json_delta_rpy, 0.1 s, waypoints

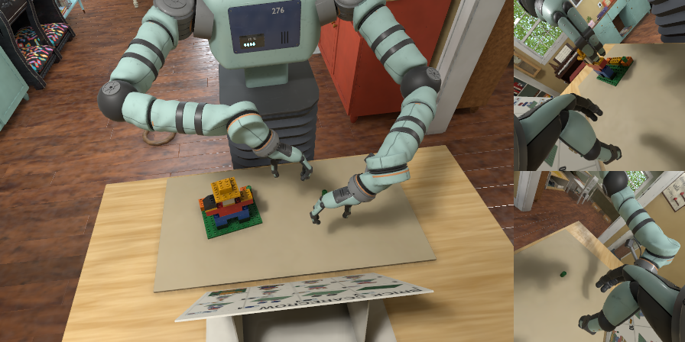R 426 12 965, 0 0 -100, 18 98 0, 52, tips 12 7 104, 18 71 105, 4 72 105. L 517 100 895, 0 0 -100, 1 100 0, 56, tips 13 -5 104, 18 -74 106, 3 -73 105. Base. Camera 965 -72 1594, -67 0 -75, 9 99 -8

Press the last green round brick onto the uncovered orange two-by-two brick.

{"right": {"position": {"x": -22.5, "y": 43.9, "z": -17.4}, "rotation": {"roll": 0.4, "pitch": 0.2, "yaw": -1.9}, "thumb": {"thumb_x": 0.1, "thumb_y": -0.3, "thumb_z": 0.0}, "index": {"index_x": 0.0, "index_y": 1.1, "index_z": 0.0}, "middle": {"middle_x": 0.0, "middle_y": 1.1, "middle_z": 0.0}}, "left": {"position": {"x": -0.1, "y": 1.0, "z": 0.2}, "rotation": {"roll": 0.1, "pitch": -0.2, "yaw": 0.0}, "thumb": {"thumb_x": -0.2, "thumb_y": 0.0, "thumb_z": 0.0}, "index": {"index_x": 0.0, "index_y": -0.2, "index_z": 0.0}, "middle": {"middle_x": 0.0, "middle_y": -0.1, "middle_z": -0.1}}, "base": {"forward": 0.7, "left": -0.4, "turn_left": 0.0}}
